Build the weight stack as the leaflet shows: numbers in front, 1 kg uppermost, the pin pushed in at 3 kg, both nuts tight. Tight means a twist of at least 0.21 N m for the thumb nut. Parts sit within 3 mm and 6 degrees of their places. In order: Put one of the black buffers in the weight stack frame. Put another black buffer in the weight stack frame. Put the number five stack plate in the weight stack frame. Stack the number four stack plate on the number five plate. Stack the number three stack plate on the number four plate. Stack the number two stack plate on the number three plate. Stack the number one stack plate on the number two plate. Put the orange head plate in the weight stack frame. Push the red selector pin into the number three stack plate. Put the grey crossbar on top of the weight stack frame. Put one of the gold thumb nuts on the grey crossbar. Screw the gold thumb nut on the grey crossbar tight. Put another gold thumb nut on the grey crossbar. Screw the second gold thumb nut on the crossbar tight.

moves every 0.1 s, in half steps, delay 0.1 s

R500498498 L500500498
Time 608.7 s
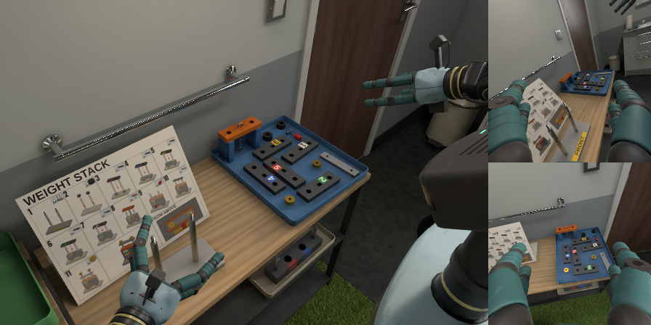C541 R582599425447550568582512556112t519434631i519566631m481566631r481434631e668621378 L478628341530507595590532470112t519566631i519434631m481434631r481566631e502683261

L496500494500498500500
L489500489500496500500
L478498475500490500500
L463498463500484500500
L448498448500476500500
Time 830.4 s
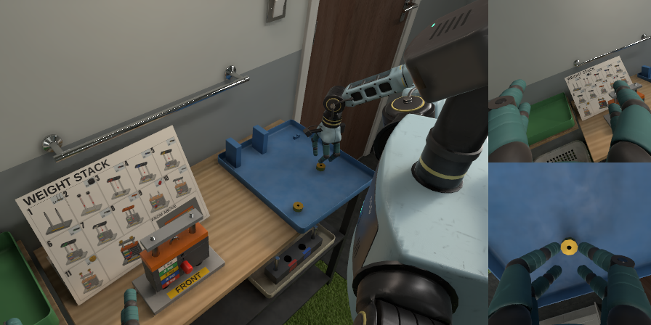C541 R575700489500600500470500595023t519481631i519519631m481519631r481481631e628600456 L453613302449507586582532547112t519566631i519434631m481434631r481566631e529667267

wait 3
R500500496
hold
hold
R500498498
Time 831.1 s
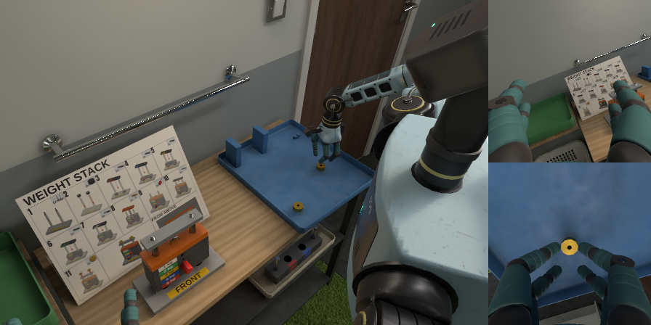C541 R575700489500600500470500595023t519481631i519519631m481519631r481481631e628600456 L453613302449507586582532547112t519566631i519434631m481434631r481566631e529667267

R500498498
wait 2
R500514498
R500532498500502500500
R502546498
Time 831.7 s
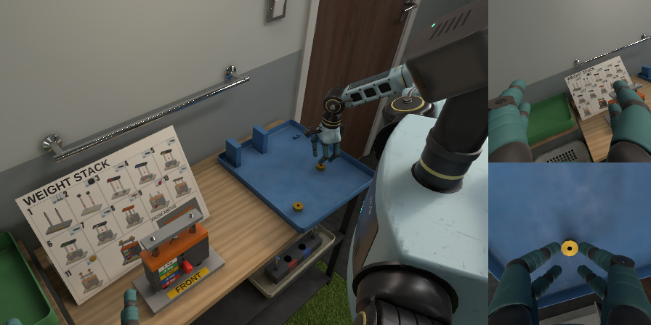C541 R575701488500600500470500595023t519481631i519519631m481519631r481481631e628600456 L453613302449507586582532547112t519566631i519434631m481434631r481566631e529667267

R500550500
R502544500
R502534498
R502518498
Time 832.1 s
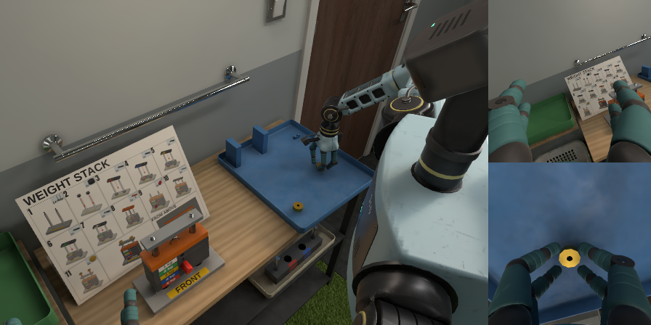C541 R575709489500600500471500596023t519481631i519519631m481519631r481481631e623602460 L453613302449507586583532547112t519566631i519434631m481434631r481566631e529667267

hold
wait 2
Rt500505500i500495500m500496500r500505500
hold
Rt500505500i500495500m500495500r500505500
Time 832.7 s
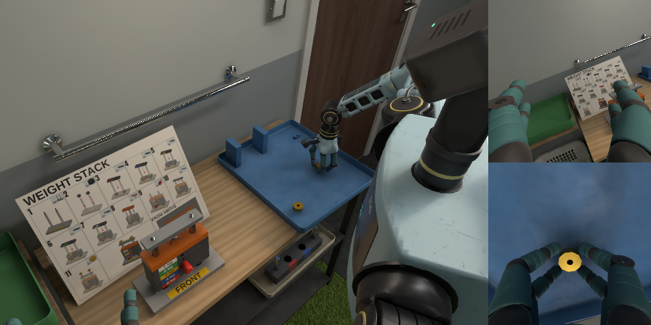C541 R575711488500600500471500596021t519481631i519519631m481518631r481481631e622603460 L453613302449507586582532547112t519566631i519434631m481434631r481566631e529667267

Rt500505500i500495500m500495500r500505500
Rt500505500i500495500m500495500r500505500
Rt500505500i500495500m500500501r500501500
Rt500501500i500494500m500501500
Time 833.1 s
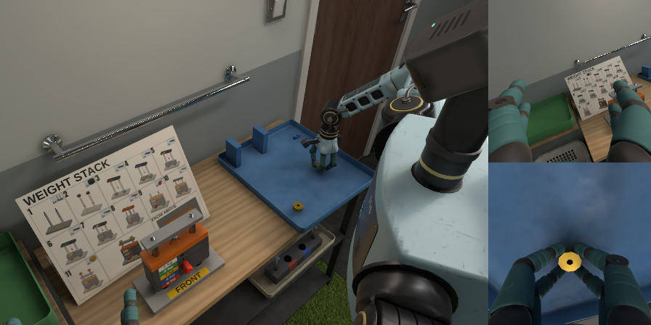C541 R575711488500600500471500596009t519488631i519513631m481514631r481486631e622603460 L453613302449507586582532547112t519566631i519434631m481434631r481566631e529667267

Rt500499500i500493500
Ri500493499r500500499
Rt500505498i500494497m500494498r500506498
Rt500510496i500489494m500486495r500514495
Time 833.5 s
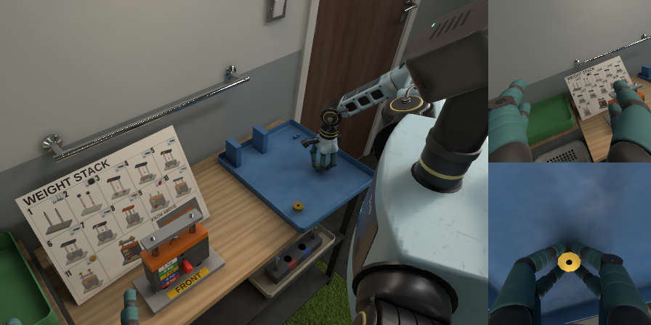C541 R575711488500600500471500596006t519488631i519509632m481514631r481485631e622603460 L453613302449507586582532547112t519566631i519434631m481434631r481566631e529667267

Rt500514494i500483490m500481491r500521491
R500490498t500511496i500484492m500484493r500518492
R500474498t499507497i500487494m500488495r500513494
R502450498
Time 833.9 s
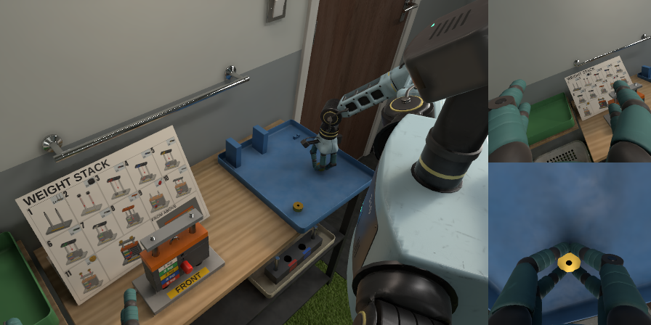C541 R575710488500600500471500596000t520494630i519507631m481511630r481488631e622603460 L453613302449507586582532547112t519566631i519434631m481434631r481566631e529667267

R502428498e536488475
R502422500t499506497i500487493m500487494r500514493
R502432500t499507496i500485492m500485493r500516492
R502454498t499508496i500483491m500483492r500518492
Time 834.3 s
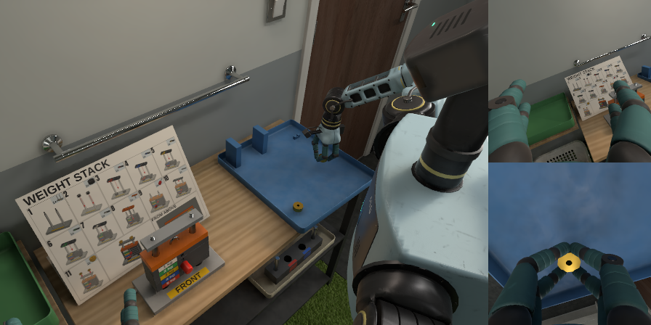C541 R575699488500600500471500596000t520494629i519507630m481511630r481488631e628600457 L453613302449507586582532547112t519566631i519434631m481434631r481566631e529667267

Rt499509496i500482491r500519491
R500490498
Rm500483492
hold
hold
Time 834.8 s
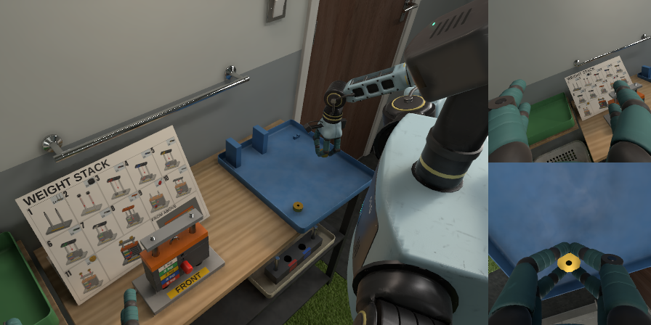C541 R575695488500600500471500596000t520494629i519507630m481510630r481488631e630599455 L453613302449507586582532547112t519566631i519434631m481434631r481566631e529667267

R489494487500494500500
R474488474500486500500
R448478452500476500500
R429470435500466500500
R414464418500458500500
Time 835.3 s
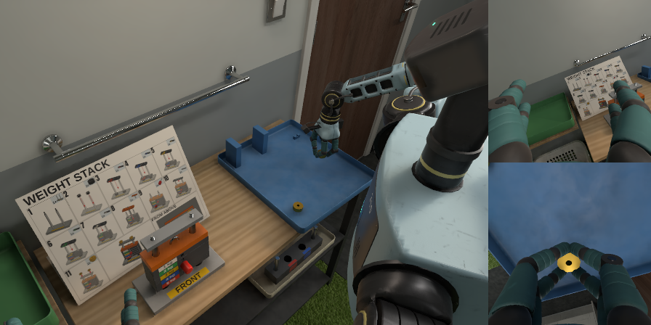C541 R571694485500600500464500593000t520494629i519507630m481510630r481488631e629599455 L453613302449507586582532547112t519566631i519434631m481434631r481566631e529667267

R405462410500454500500e468518524
R401460407500454500500
R399460407500452500500
R401460407498452500500
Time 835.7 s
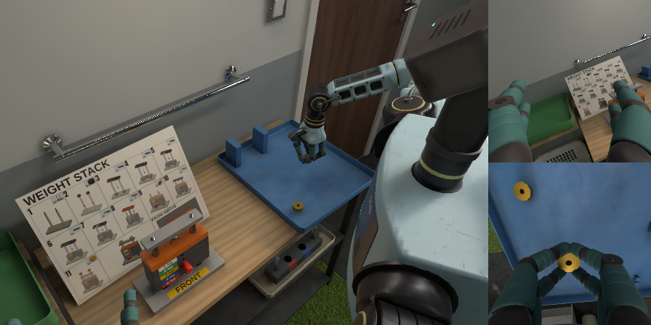C541 R555688471500600501442500581000t520494629i519507630m481510630r481488631e624601459 L453613302449507586582532547112t519566631i519434631m481434631r481566631e529667267

R401460407498452500500
R401458405498452500500
R401458405500452502500
R401458405500452502500
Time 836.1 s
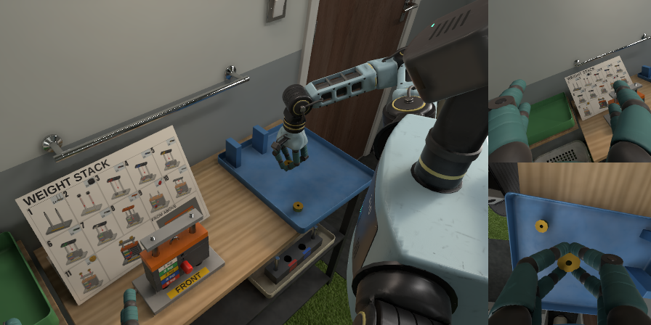C541 R538681455501600500421501562000t520494629i519507630m481510630r481488631e610605466 L452613302449507586582532547112t519566631i519434631m481434631r481566631e529667267

R401460407500454502500
R401460407498454500500e366514510
R401460405498452500500
R401460405498452500500
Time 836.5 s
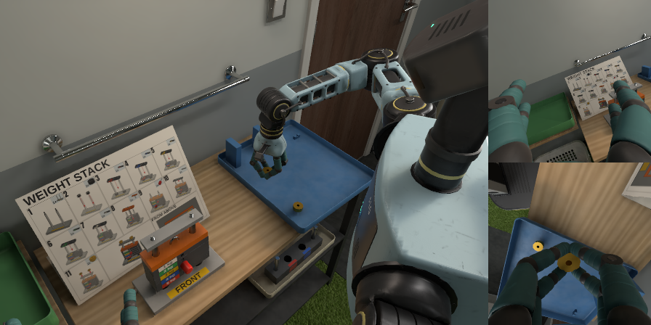C541 R521674439500600501407500537000t520494629i519507630m481510630r481488631e590609470 L452613302449507585582532547112t519566631i519434631m481434631r481566631e529667267

R401460405500452502500
R401458407500452502500
R401458407500452502500
R401458407498452502500
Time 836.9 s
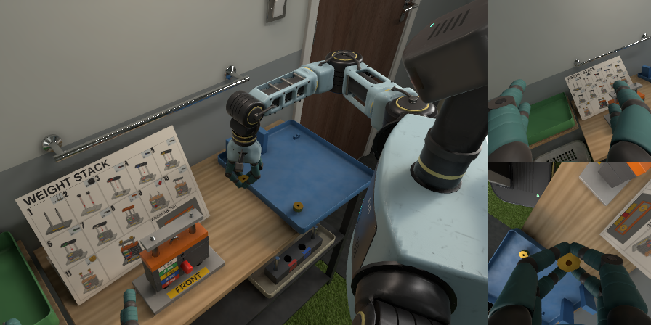C541 R503667423501600500400501510000t520494629i519507630m481510630r481488631e566610466 L452613302449507585582532547112t519566631i519434631m481434631r481566631e529667267

R403460407498454502500
R408462412498456502500
R416466420500460502500
R433472439500468502500
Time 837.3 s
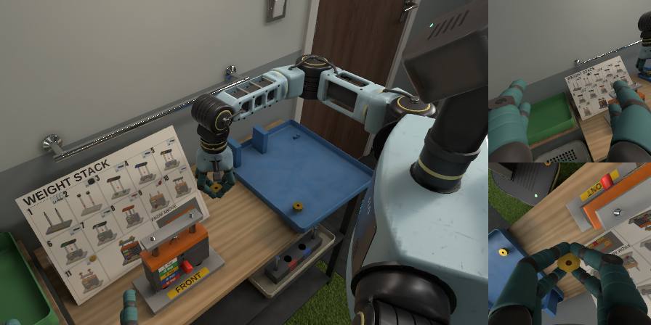C541 R486661407501600500402501482000t520494629i519507630m481510630r481488631e545609455 L452613301449507585582532547112t519566631i519434631m481434631r481566631e529667267

R455480455500476502500
R476488478
hold
hold
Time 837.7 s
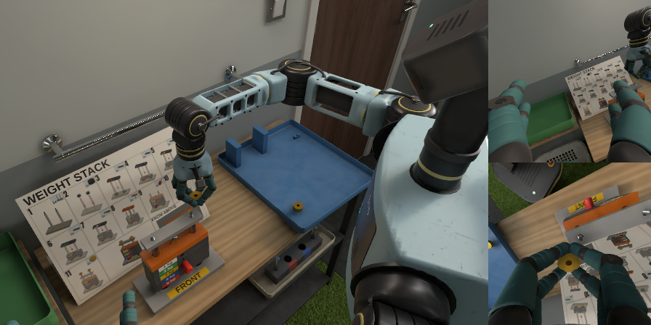C541 R477657398501600500406501466000t520494629i519507630m481510630r481488631e536607446 L452613301449507586582532547112t519566631i519434631m481434631r481566631e529667267

R502498502
R502498502500500502500
hold
R500500494
R497502482
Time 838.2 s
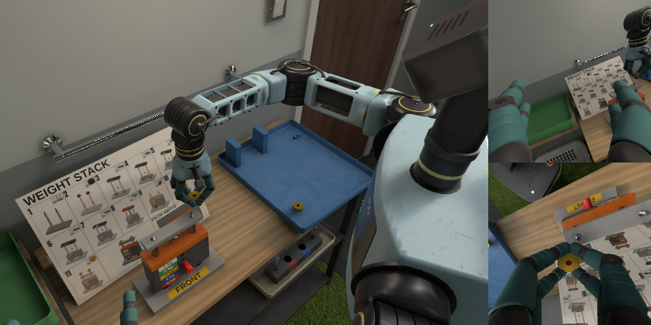C541 R476657398500600500406500466000t520494629i519507630m481510630r481488631e535607446 L452613301449507586583532547112t519566631i519434631m481434631r481566631e529667267

R494504470
R491506465
R492508469
R495512480
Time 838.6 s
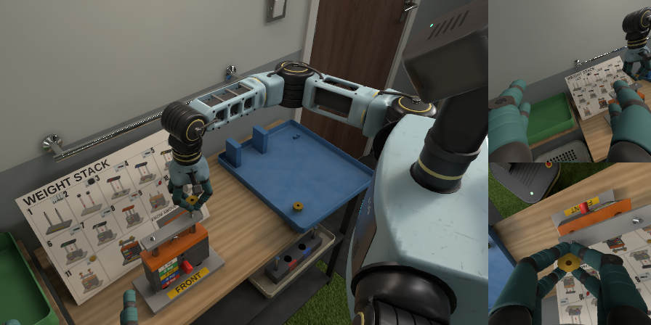C541 R475658393500600500406501466000t520494629i519507630m481510630r481488631e533607443 L452613301449507586582532547112t519566631i519434631m481434631r481566631e529667267

R499510492
hold
R504502500
hold
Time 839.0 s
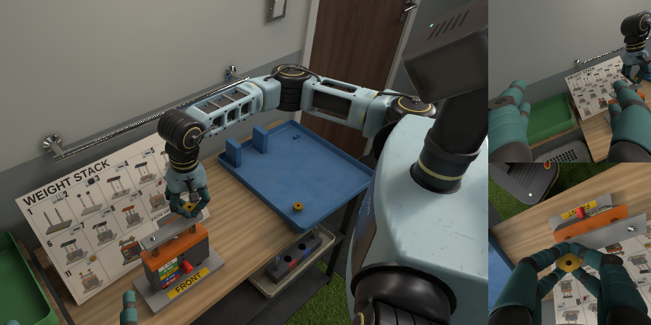C541 R474659391500600500406500466000t520494629i519507630m481510630r481488631e532608441 L452613301449507586583532547112t519566631i519434631m481434631r481566631e529667267

hold
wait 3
R504498504
hold
hold
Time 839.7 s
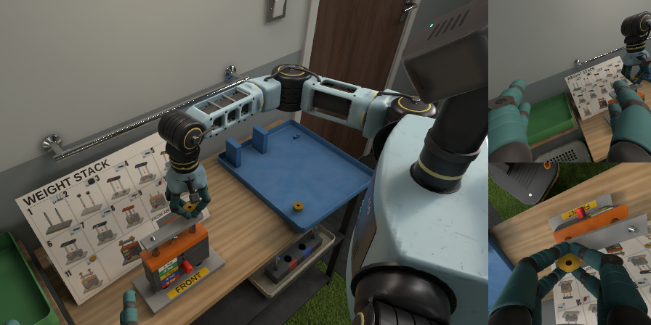C541 R474660391500600500406500466000t520494629i519507630m481510630r481488631e532608441 L452613301449507586583532547112t519566631i519434631m481434631r481566631e529667267

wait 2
R504502502
R504508502
R504512502
R504512500
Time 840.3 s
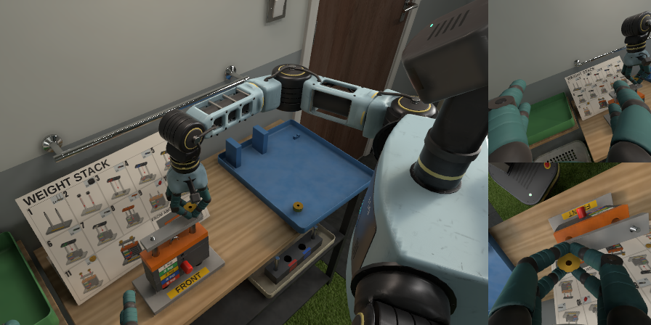C541 R475660391500600500406500466000t520494629i519507630m481510630r481488631e532608441 L452613301449507586583532547112t519566631i519434631m481434631r481566631e529667267

R502508500
hold
hold
R502502502498536500500
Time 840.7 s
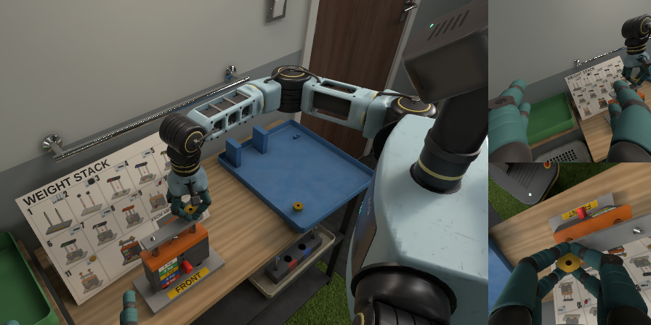C541 R475662391500600501406500466000t520494629i519507630m481509630r481489630e532609441 L452613301449507586582532547112t519566631i519434631m481434631r481566631e529667267

R502502502498574500500
R502502504500614500500
R502502504500634500500
R502502504500646500500
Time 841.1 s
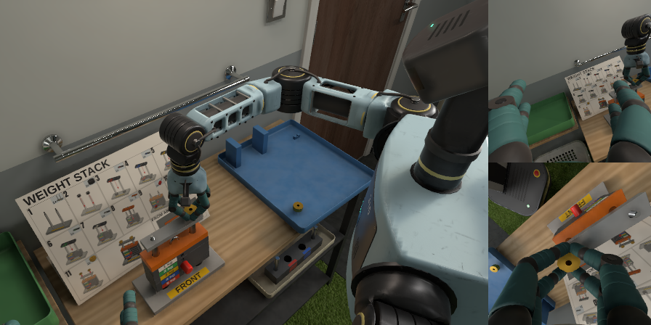C541 R475662391500600500400500499000t520494629i519507630m481509630r481489630e532609441 L452613301449507586583532547112t519566631i519434631m481434631r481566631e529667267

R504502504500650500500
R504502504500650500500e502502502
R504502504500650500500
R504502504500650502500
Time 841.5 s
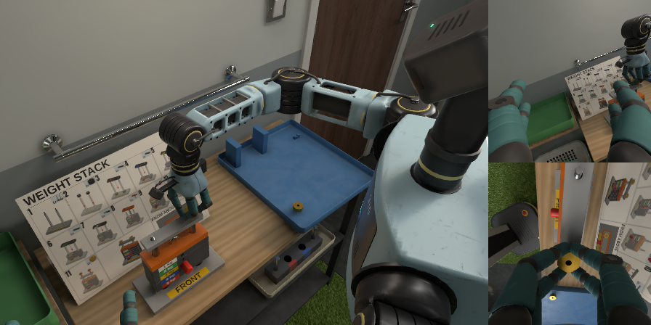C541 R475662391501600500434500575000t520494629i519507630m481509630r481489630e532610441 L452613301449507586583532547112t519566631i519434631m481434631r481566631e529667267

R506502504500650502500
R506502502500650502500
R506502502500650500500
R506502502500650500500
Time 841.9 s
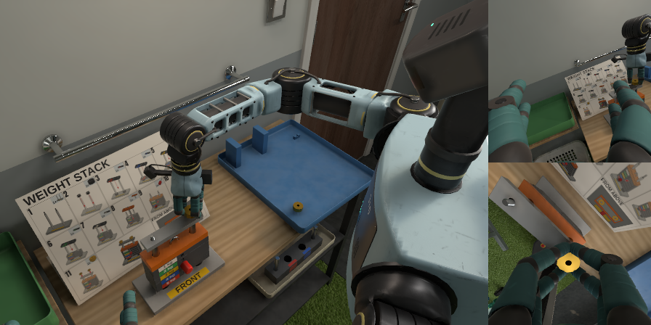C541 R475662392500600500515500599000t520494629i519507630m481509630r481489630e533611442 L452613301449507586583532547112t519566631i519434631m481434631r481566631e529667267

R506502502500650500500
R504502500500650500500
R504502500500650500500
R504502500500650500500
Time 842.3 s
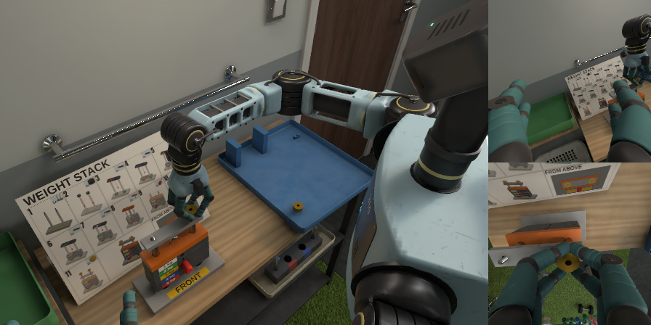C541 R475662391500600500586500551000t520494629i519506630m481509630r481489630e533612442 L452613301449507586583532547112t519566631i519434631m481434631r481566631e529667267

R504502500502650500500
R504502500502650500500
R504502500502650500500
R502502500500650500500
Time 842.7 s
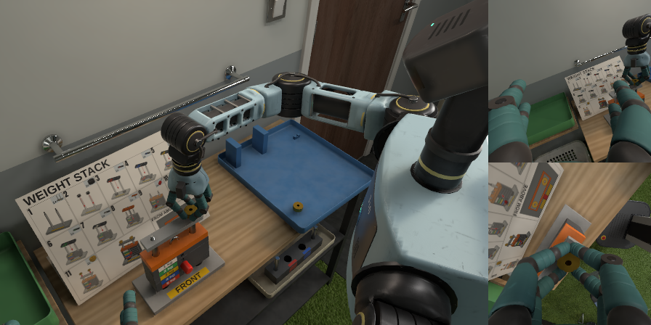C541 R475662391500600500594500466000t520494629i519506630m481509630r481489630e533613442 L452613301449507586583532547112t519566631i519434631m481434631r481566631e529667267

R502502500500650500500
R502502500500650500500
R502502500500648500500e498504496
R502502502500638500500
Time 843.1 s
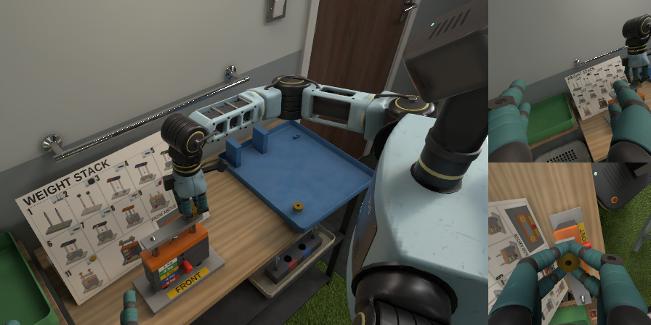C541 R475662391500600500534500406000t520494629i519506630m481509630r481489630e533615441 L452613301449507586582532547112t519566631i519434631m481434631r481566631e529667267

R502502502500620500500
R502502502500580500500
hold
hold
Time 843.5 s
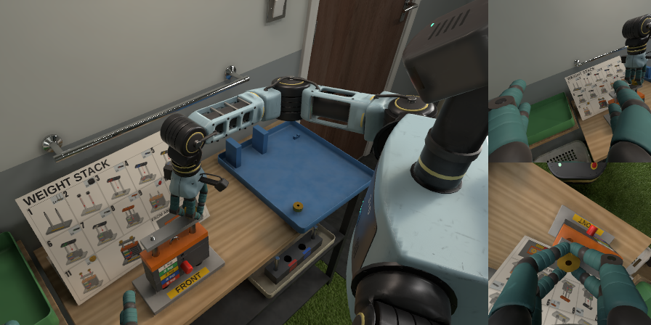C541 R475662391500600501464500407000t520494629i519506630m481509630r481489630e532615441 L452613301449507586583532547112t519566631i519434631m481434631r481566631e529667267

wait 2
Rt499508496i500483491m500484492r500518492
Rt499503498i500490494m500490495r500512494
Rt499494501i500503499m500501499r500501499
Rt499487502i500512501m500509501r500493501
Rt499487502i500513501m500510501r500492501
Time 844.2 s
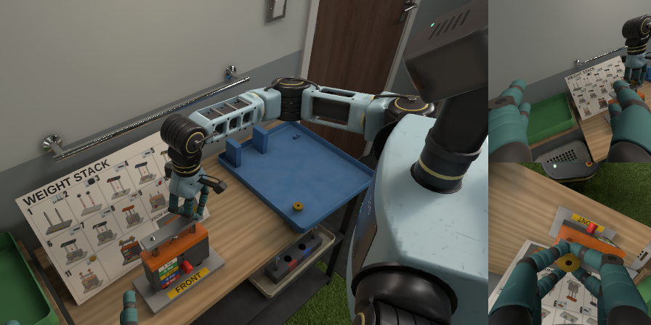C541 R475662391500600501459500409000t520493629i519508630m481510630r481488630e532615441 L452613301449507586583532547112t519566631i519434631m481434631r481566631e529667267

Rt499488501i500513501m500510501r500492501
Rt499496500i500507500m500505500
Ri500502500m500501500r500498500
R502498500500496500500t500501500i500499500r500501500
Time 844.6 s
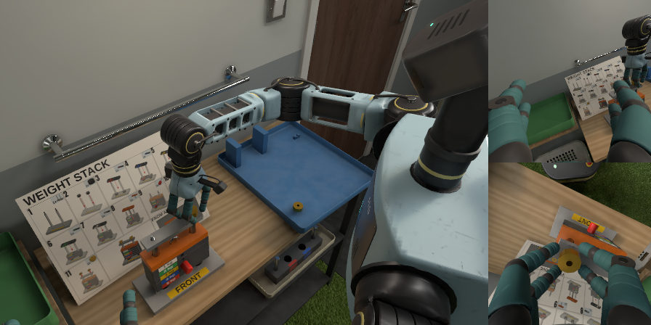C541 R475662391500600500459500409026t519479631i519521631m481520631r481480631e533616441 L452613301449507586583532547112t519566631i519434631m481434631r481566631e529667267

R502498502500466500500t500501500r500501500
R504498502500430500500
R504500502500396500500
R504500502500376500500
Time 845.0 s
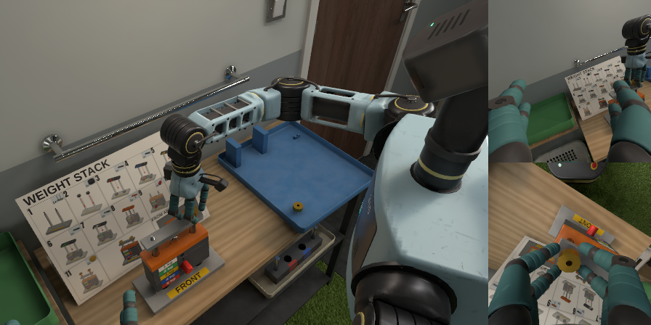C541 R475662391500600500475500403024t518480631i519520631m481520631r481480631e533615441 L452613301449507586583532547112t519566631i519434631m481434631r481566631e529667267

R502498502500364500500
R502498502500360500500
R502498502500360500500
R502500502500360500500
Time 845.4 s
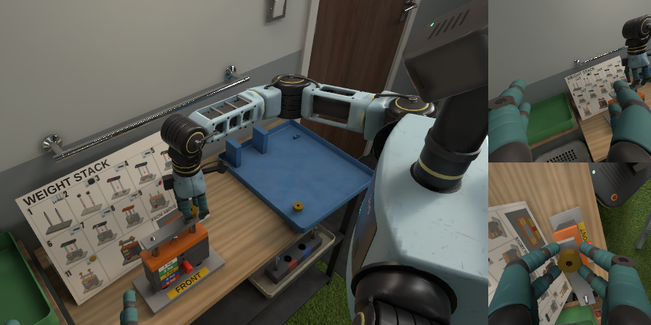C541 R475662391500600500549500413024t518480631i519520631m481520631r481480631e533614441 L452613301449507586583532547112t519566631i519434631m481434631r481566631e529667267

R502500502500360500500
R502500502500358500500
R502498502500358500500
R502498502500360500500
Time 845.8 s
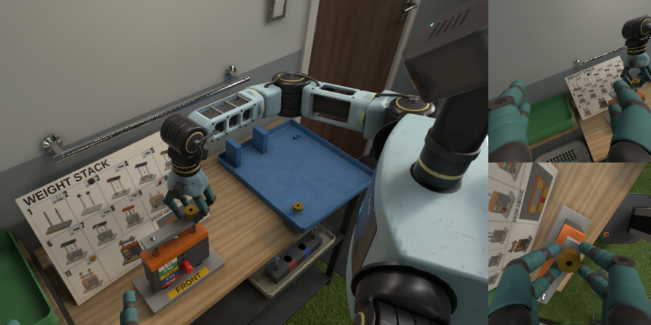C541 R475662391500600500597500477024t518480631i519520631m481520631r481480631e533613441 L452613301449507586583532547112t519566631i519434631m481434631r481566631e529667267

R502498502500360500500
R502500502500360500500
R502500500500360500500
R502498500500360500500
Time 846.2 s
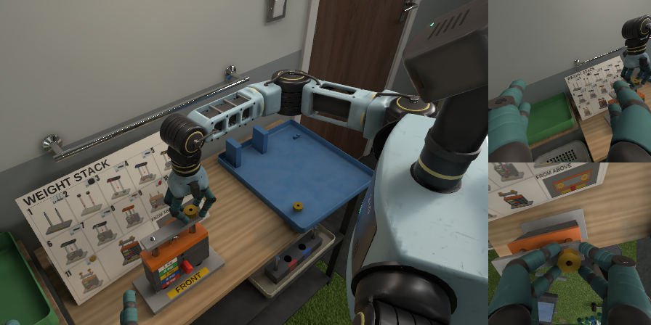C541 R475662391501600500583499556024t518480631i519520631m481520631r481480631e532611441 L452613301449507586583532547112t519566631i519434631m481434631r481566631e529667267

R502498500498360500500
R502498502498358500500
R504498502498358500500
R504498502500358500500
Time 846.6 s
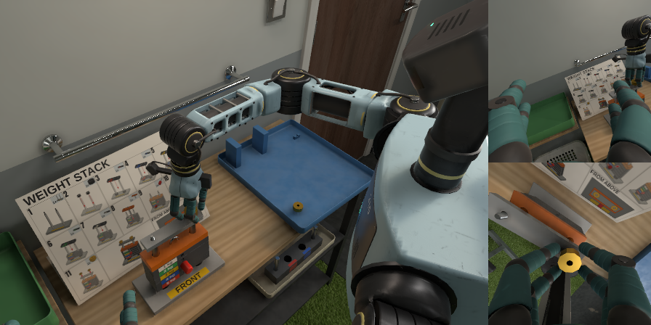C541 R475662391501600500514500599024t518480631i519520631m481520631r481480631e532610441 L452613301449507586583532547112t519566631i519434631m481434631r481566631e529667267

R504500502500360500500
R502500502500360500500
R502500502498360500500
R502498500498360500500
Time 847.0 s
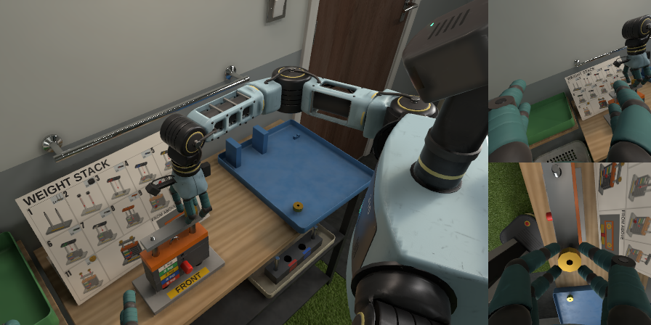C541 R475662391501600501436500577024t518480631i519520631m481520631r481480631e532610442 L452613301449507586583532547112t519566631i519434631m481434631r481566631e529667267

R502498500498360500500
R502498500500362500500
R502498502500370500500
R502500502500386500500
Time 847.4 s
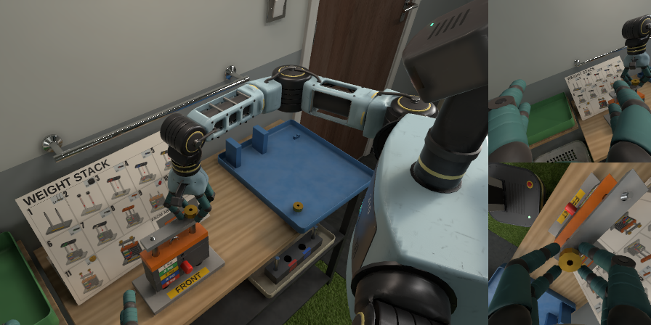C541 R475662391500600500400500505024t518480631i519520631m481520631r481480631e532609442 L452613301449507586583532547112t519566631i519434631m481434631r481566631e529667267

R502500502500424500500
hold
hold
hold
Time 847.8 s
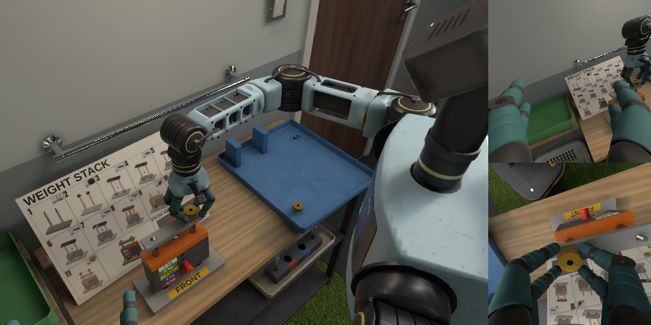C541 R475662391500600500411500455024t518480631i519520631m481520631r481480631e532609442 L452613301449507586583532547112t519566631i519434631m481434631r481566631e529667267

hold
R504498500500504500500t500504500i500495500m500496500r500505500
R504498500500506500500
R502498500500508500500t500504500i500495500m500496500r500505500
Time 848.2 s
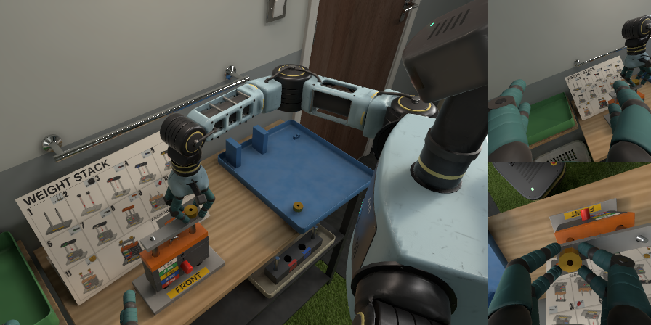C541 R475662391501600500411501455020t518482631i519518631m481518631r481482631e532609442 L452613301449507586583532547112t519566631i519434631m481434631r481566631e529667267

R502500502500510500500t500504500i500495500m500496500r500505500
R502500502500510500500t500504500i500495500m500496500r500505500
R502500502500516502500t500504500i500495500m500496500r500505500
R502500502500540502500t500502500i500501500m500496500r500501500
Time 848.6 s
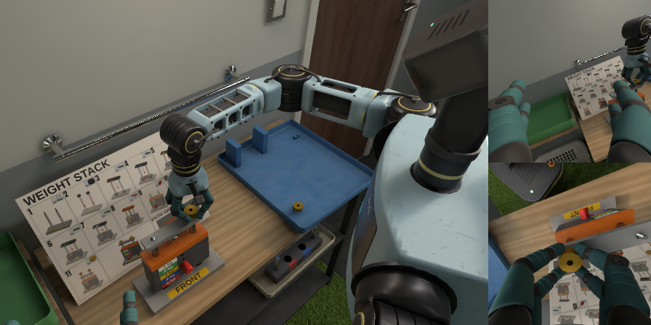C541 R475662391501600500408501460011t518487631i519514631m481514631r481487631e532609442 L452613301449507586583532547112t519566631i519434631m481434631r481566631e529667267

R502500502500572500500t500502499i500495498m500496499r500505498
R502500500500604500500t500507497i500488495m500489496r500512495
R502500500500624500500t500512495i500481491m500483492r500518491
R502498500500634502500t500512495i500481491m500483491r500518491
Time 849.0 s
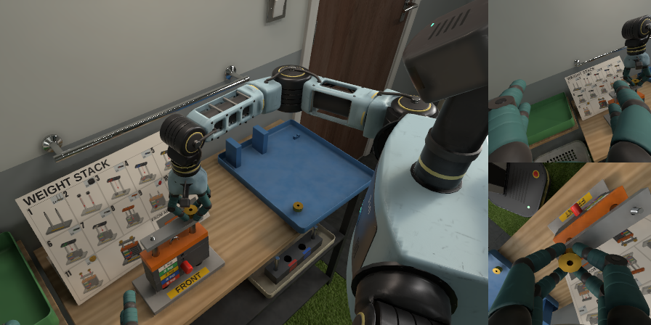C541 R475662391501600501400501502006t519489630i519510630m481511631r481491631e532609442 L452613301449507586583532547112t519566631i519434631m481434631r481566631e529667267

R502498502500638502500i500483492
R502498502500638502500
R502498502500638500500
R502498500500638500500m500486493
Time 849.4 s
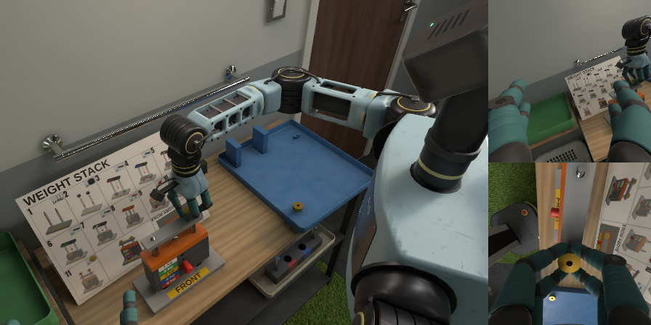C541 R475663391500600500433500574003t519491630i519509630m481509629r481491630e532610442 L452613301449507586583532547112t519566631i519434631m481434631r481566631e529667267

R502498500500638500500
R502498500500640502500
R502496502500640502500
R502496502500640502500
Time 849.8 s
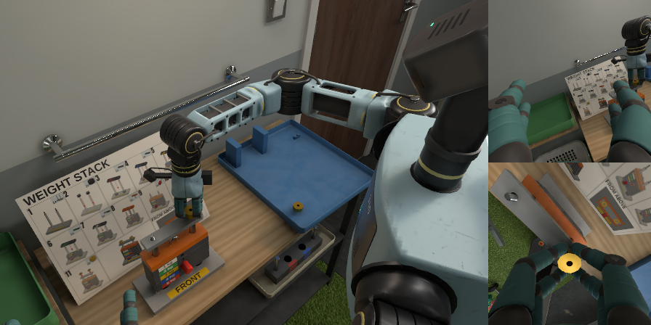C541 R475663391500600500508500600002t519491630i519509630m481509629r481491630e532611441 L452613301449507586583532547112t519566631i519434631m481434631r481566631e529667267

R502498502500638500500
R502498502500638500500
R502498502500638500500
R502498502500638500500
